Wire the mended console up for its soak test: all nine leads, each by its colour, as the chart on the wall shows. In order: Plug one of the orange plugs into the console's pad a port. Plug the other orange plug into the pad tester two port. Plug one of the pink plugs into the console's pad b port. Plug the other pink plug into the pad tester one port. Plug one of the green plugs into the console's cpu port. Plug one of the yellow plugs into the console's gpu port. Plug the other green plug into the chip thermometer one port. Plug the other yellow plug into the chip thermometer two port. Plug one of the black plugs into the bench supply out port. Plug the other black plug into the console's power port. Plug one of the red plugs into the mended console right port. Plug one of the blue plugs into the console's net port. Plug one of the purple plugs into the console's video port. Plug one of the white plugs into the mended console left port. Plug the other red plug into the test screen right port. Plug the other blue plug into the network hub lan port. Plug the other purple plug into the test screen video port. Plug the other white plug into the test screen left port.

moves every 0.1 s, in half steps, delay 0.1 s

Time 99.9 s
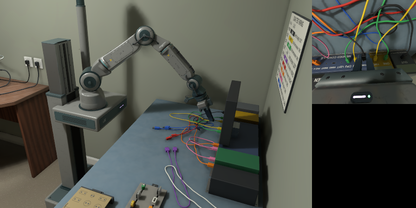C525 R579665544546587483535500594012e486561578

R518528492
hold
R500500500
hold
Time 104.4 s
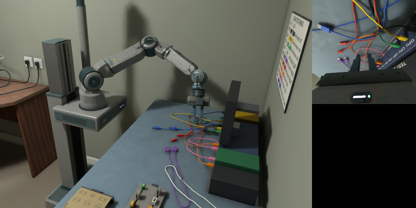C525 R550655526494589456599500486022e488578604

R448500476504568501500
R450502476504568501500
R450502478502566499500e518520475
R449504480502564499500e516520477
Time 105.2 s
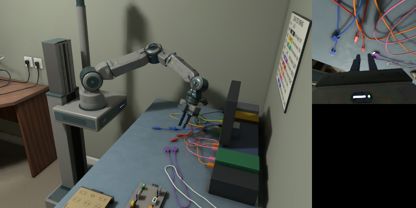C525 R527660516465592481548500412022e495585594

R464544485500514500500
R481528492500504500500
hold
hold
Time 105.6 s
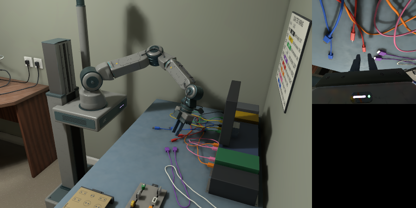C525 R522666514464592483542500409022e496587593

hold
R500520498
R500540498500500502500
R500548498
R500540498
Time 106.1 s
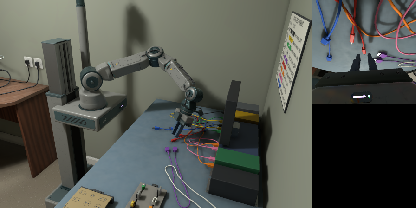C525 R523670514463592483542500409022e497589592

R500522500
R500508500500500500478
hold
hold
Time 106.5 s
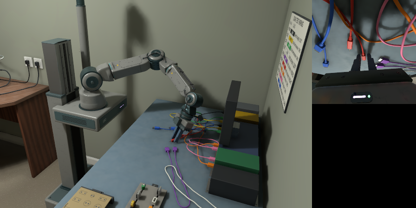C525 R523676514463591483542500409011e498593592

hold
R500494500
R504472501500498500500e497492505
R510446502500492500500
R517430498500474500500
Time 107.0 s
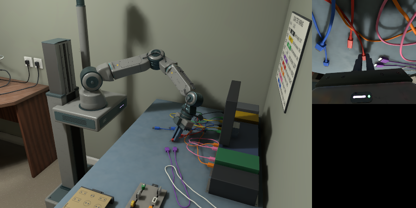C525 R523674514463591483542500409011e497592592

R525426491500454500500
R527446488498440501500
R531470489498436501500
R531490489498434501500
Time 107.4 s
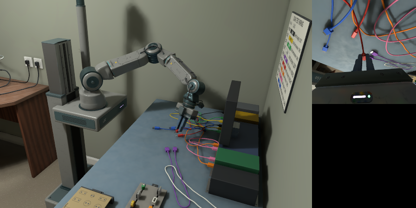C525 R528660513469591472567500426011e494583595

R533496489498434500500e484476517
R533498491496434499500
R535498492496434499500
R535498492498434500500
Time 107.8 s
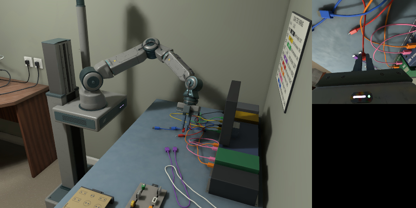C525 R536658510487590458596500471011e489575598

R532498493498434500500
R534498494498432500500
R536498496497432497500
R534498496499434498500
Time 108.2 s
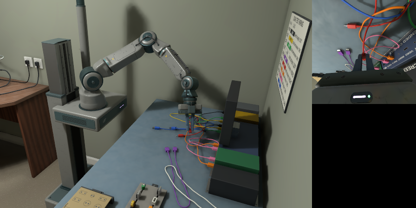C525 R543658509509589455598501520011e485564592

R533496498499434498500
R535496498499434496500
R533496498499434496500
R535498498499434496500
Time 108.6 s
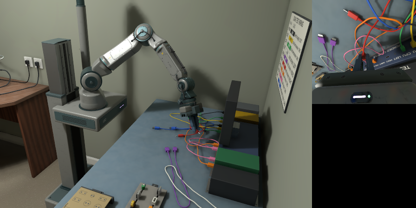C525 R550658508530588463577500564011e479553574

R537502498499436496500
R546522494501446496500
R554540488501458496500
R548550487500474498500
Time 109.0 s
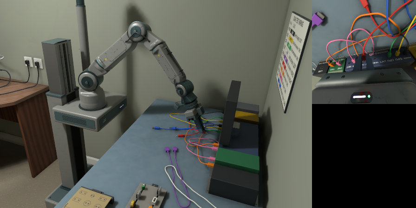C525 R557660507544587476547500588011e476551556

R536544488
R518528494
R505512497502500500500
hold
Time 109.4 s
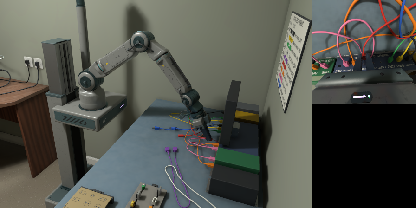C525 R565669505546587481537500593011e480559546

hold
hold
hold
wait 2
R512496493497496503500
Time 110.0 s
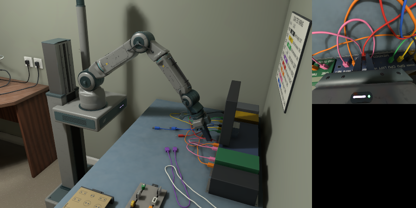C525 R565669505546587482537500593011e480559546

R522494485497494505500
R522496485
R517498490
R516500493
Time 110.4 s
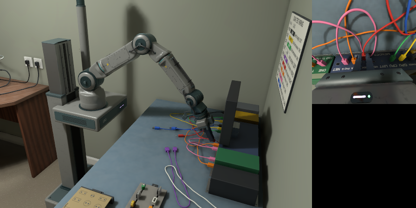C525 R569668503545588482534502594011e482562547

R518500494
R518500492
R520500492
R523500491499500496500
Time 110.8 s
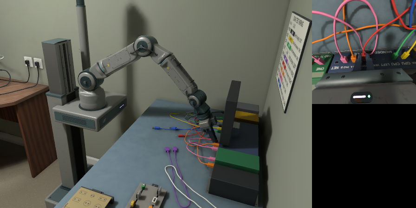C525 R572668501544588482534502594011e485565547

R522500493
R522500493
R514500495
R504500499499500498500
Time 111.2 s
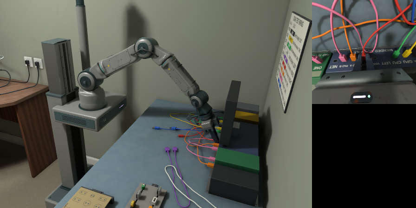C525 R574668500544588482534502594011e485567546

R496498501
R493498503500500500500
hold
hold
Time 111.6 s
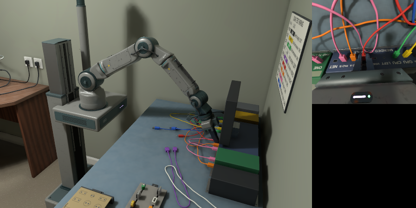C525 R574668500545587482534502594011e485566546

R495498503500500500510
R495498503500500500507
hold
hold
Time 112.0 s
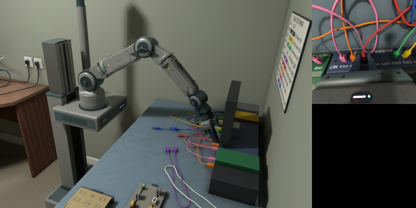C525 R573668501545587482534502594018e485565547

R498498500
R486476505
R475452511500502502500
R459440517501518502500
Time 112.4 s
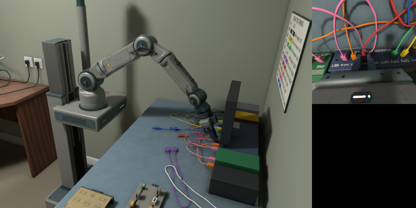C525 R570663502545588481535502594018e482561548

R449446523501538504500
R456468522501554504500
R465488518501564504500e522514618
R470502515503568505500e531536614
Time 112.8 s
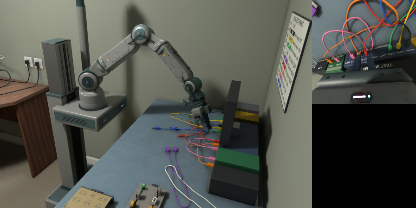C525 R561655506534589469565501576018e482556568

R471502518503570505503e529546603
R471502518501570504500
R473504518501568504500
R473504520501568502500
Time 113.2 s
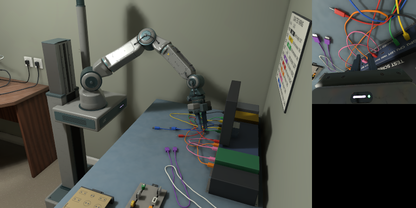C525 R556655510517590459591501541021e486563583

R471502520501568502500
R468502521504568501500
R470502522504568501500
R472502524502568500500
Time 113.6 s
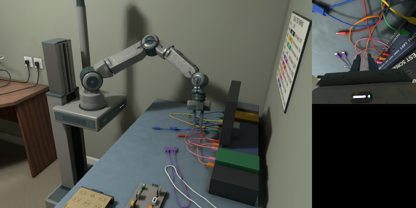C525 R549655515493591459599501486021e490575594

R472502524502568500500
R472502524504568501500
R474500525504568499503
R473502527502568499500e511524496
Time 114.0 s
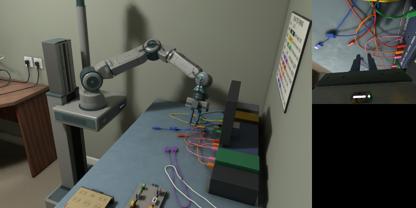C525 R544656520476592470580501440023e493580594

R475500529502568499500
R477500527502566499500
R478500526500566498500
R475502527500568498500
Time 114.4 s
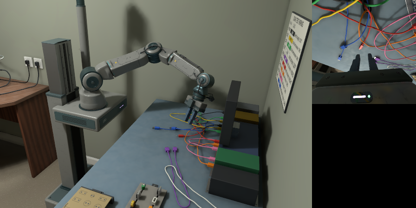C525 R538656526467593485541500409024e494583593

R477500529500568498500
R479500528500568498500e502502499
R479500528500568498500e501502502
R479502528499566498500e496494507
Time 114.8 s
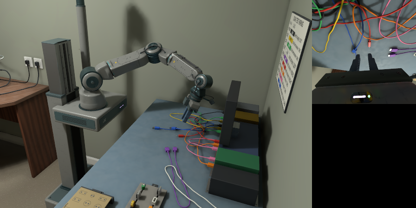C525 R534656532466594503492500400024e494583593

R479504528499566498500e493492513
R474518533499560498500e493498521
R469536536499552498500e493504529
R469546534500534500500
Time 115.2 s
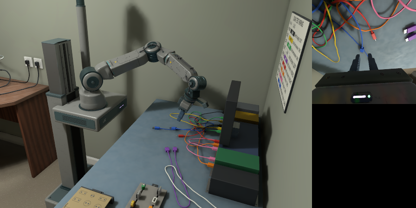C525 R528660539473595516450500413024e493582597

R474544525500516500500
R485528513500506500500
R495510503
hold
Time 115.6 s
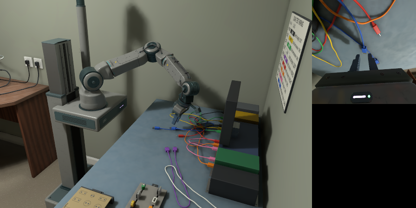C525 R525667543474595518443500418024e492584600

hold
R502508500488500506500
R502516500476500513500
R503522503472502516500
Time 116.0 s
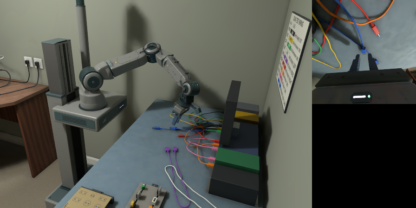C525 R525668543470595510443491418024e492587604

R502526500472502516500
R497534495479500510500
R496536493488500506500e506538512
R495524495e505526503
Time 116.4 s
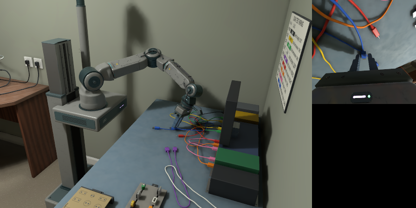C525 R525675542463593497444475421024e493596609

R499510498500500500476
hold
hold
R500500500
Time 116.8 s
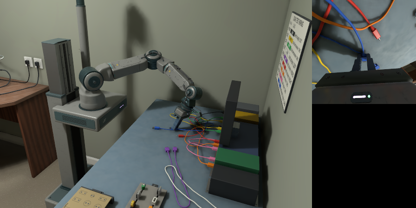C525 R525676542463593497444474421015e493597609

R500496500
R503474497
R506446493500494500500
R508420483502480500500
R510408476504464501500
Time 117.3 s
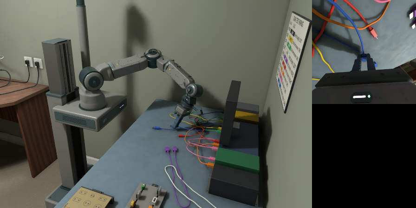C525 R526668541463593495447475419015e492591608

R512424466506450501500e490456489
R511452462506440501500e494470490
R513480460506438501500e496480491
R513494460506438501500e498486491
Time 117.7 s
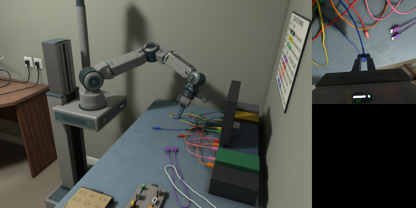C525 R528654534465593485481478404015e490584606

R514502458505436503500
R512504460505436505500
R513504460503436505500
R513502460503436503500
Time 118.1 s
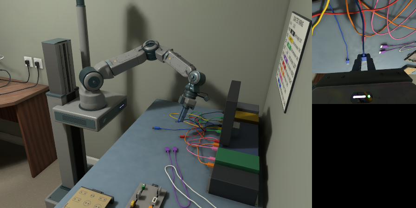C525 R531655525471592474527482406015e490580603

R513504460503438503500
R515504460501438504500
R515502460501436506500
R515502462501436506500
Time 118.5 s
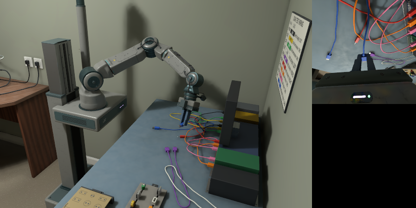C525 R534655517481592465563484424015e489576601

R515502462499436504500
R517502463499436504500
R517502463499436504500e491468469
R517502463497436503500e490466463
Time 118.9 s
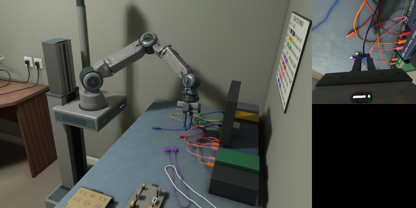C525 R537656509495591459591488461015e487569595

R516502465495436503500e485458451
R516502465495436503500
R516502465495436503500
R516502465495436503500
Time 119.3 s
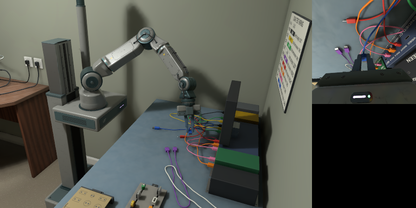C525 R540657502511590457599491507015e484561585

R518500467495436503500
R516500467496436501500
R516500467496436499500
R516500467494436499500
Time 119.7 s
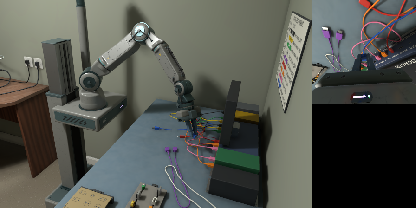C525 R544658493529589464582496557015e477551560

R520502468494436499500
R524508469495438497500
R533526467497448497500
R540546468497462497500
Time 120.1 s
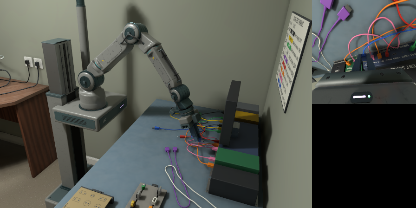C525 R549659486543587476549499587015e469552536

R540552477499478498500
R532544485500490498500
R518526494
hold
